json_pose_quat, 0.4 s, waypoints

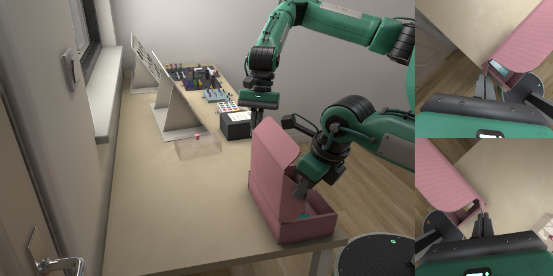R 631 -142 186, 17 27 -95, 85 -53 0, 2. L 630 140 183, 17 -27 -95, -84 -54 0, 2. Base. Camera 935 637 625, -18 -86 -48, -98 22 -3
{"right": {"position": [0.631, -0.142, 0.186], "rotation": [0.080, -0.861, -0.481, -0.143], "gripper": 0.002}, "left": {"position": [0.630, 0.140, 0.183], "rotation": [0.080, 0.866, -0.473, 0.143], "gripper": 0.002}, "base": [0.000, 0.000, 0.000]}

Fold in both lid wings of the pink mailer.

{"right": {"position": [0.622, -0.132, 0.187], "rotation": [0.055, -0.926, -0.341, -0.154], "gripper": 0.000}, "left": {"position": [0.620, 0.130, 0.183], "rotation": [0.056, 0.929, -0.333, 0.149], "gripper": 0.000}}
